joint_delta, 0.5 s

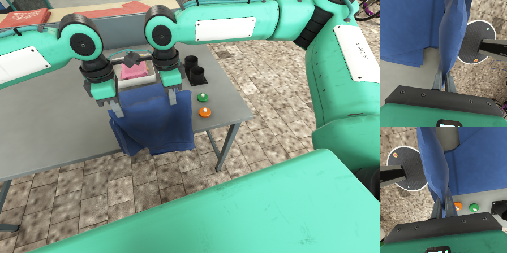R joints 100 32 -92 112 102 -91 -10, 490 -84 175, -5 -1 -100, 100 0 -5, 8. L joints 94 31 -85 111 101 -96 -9, 488 80 177, -9 0 -100, -100 0 9, 8. Torso joints 562. Base. Camera 124 -23 542, 55 -18 -82, -32 -95 0

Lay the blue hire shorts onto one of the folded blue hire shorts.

R483478482411491503429498 L484480485407489500423497 T502 B500500500
